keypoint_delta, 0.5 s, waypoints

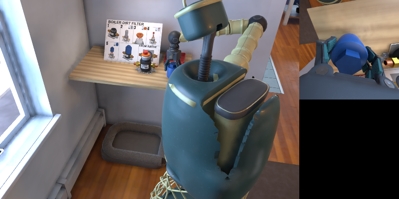R 159 920 1546, 0 100 0, -82 0 58, 78. Base. Camera 987, 0 60 80, 100 0 0

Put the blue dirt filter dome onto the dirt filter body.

R481401510509500556492500444 B500500500
